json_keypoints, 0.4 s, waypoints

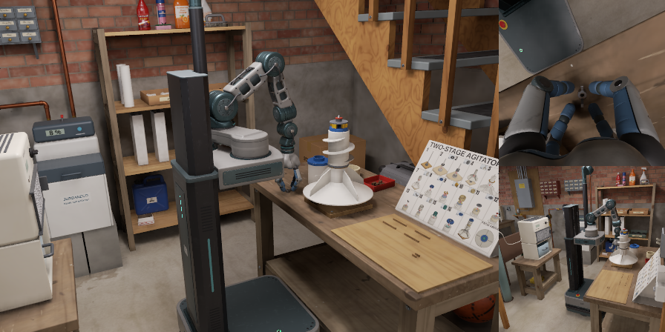R 303 166 22, 0 0 -100, 94 35 0, 42, tips 0 -31 157, 30 0 157, 0 30 158, -31 0 157. Base. Camera -532 -1426 712, 36 88 -31, 92 -39 -5
{"arm": {"points": [303.1, 166.2, 142.1, 274.0, 155.2, 22.1, 332.3, 177.1, 22.1], "thumb": [0.0, -30.8, 156.9], "index": [30.3, 0.0, 157.2], "middle": [0.0, 30.4, 157.6], "ring": [-31.1, 0.0, 157.4]}, "base": [0.0, 0.0, 0.000]}

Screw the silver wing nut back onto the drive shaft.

{"arm": {"points": [303.0, 166.1, 131.0, 285.3, 159.4, 11.0, 320.9, 172.9, 11.1], "thumb": [0.0, -18.8, 157.2], "index": [19.3, 0.0, 157.2], "middle": [0.0, 17.3, 157.6], "ring": [-17.9, 0.0, 157.5]}}
